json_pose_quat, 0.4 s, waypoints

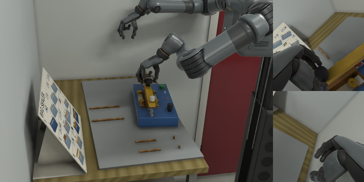R 560 -401 282, 0 0 -100, 100 -1 0, 34, tips 16 22 124, 26 72 125, 6 72 125, -13 40 67. L 464 -76 168, -1 -1 -100, -100 -1 1, 45, tips 17 -16 124, 26 -77 125, 6 -78 125, -13 -40 67. Base. Camera 591 1430 840, -4 -90 -44, -100 3 3
{"right": {"position": [0.560, -0.401, 0.282], "rotation": [0.001, 0.709, 0.705, -0.001], "gripper": 0.034, "thumb": [0.016, 0.022, 0.124], "index": [0.026, 0.072, 0.125], "middle": [0.006, 0.072, 0.125], "ring": [-0.013, 0.040, 0.067]}, "left": {"position": [0.464, -0.076, 0.168], "rotation": [0.006, 0.710, -0.704, -0.001], "gripper": 0.045, "thumb": [0.017, -0.016, 0.124], "index": [0.026, -0.077, 0.125], "middle": [0.006, -0.078, 0.125], "ring": [-0.013, -0.040, 0.067]}, "base": [0.000, 0.000, 0.000]}

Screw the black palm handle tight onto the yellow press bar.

{"right": {"index": [0.025, 0.073, 0.125], "middle": [0.006, 0.073, 0.125]}, "left": {"position": [0.464, -0.077, 0.168], "rotation": [0.004, 0.859, -0.512, -0.003], "ring": [-0.013, -0.040, 0.066]}}
